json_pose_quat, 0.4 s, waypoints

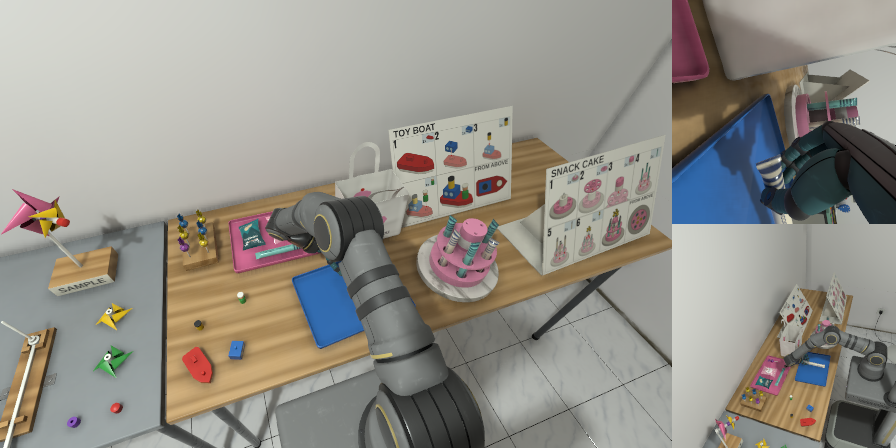R 461 -49 51, -51 -17 -85, 9 -99 14, 15, tips 12 25 104, 18 53 105, 4 53 105. Base. Camera 14 133 773, 63 -22 -75, -33 -94 0
{"arm": {"position": [0.461, -0.049, 0.051], "rotation": [0.080, 0.961, 0.025, -0.265], "gripper": 0.015, "thumb": [0.012, 0.025, 0.104], "index": [0.018, 0.053, 0.105], "middle": [0.004, 0.053, 0.105]}, "base": [0.000, 0.000, 0.000]}

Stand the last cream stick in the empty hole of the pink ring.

{"arm": {"position": [0.436, 0.010, 0.125], "rotation": [-0.086, 0.907, 0.154, -0.383], "gripper": 0.000, "thumb": [0.012, 0.033, 0.101], "index": [0.017, 0.049, 0.104], "middle": [0.004, 0.051, 0.104]}}
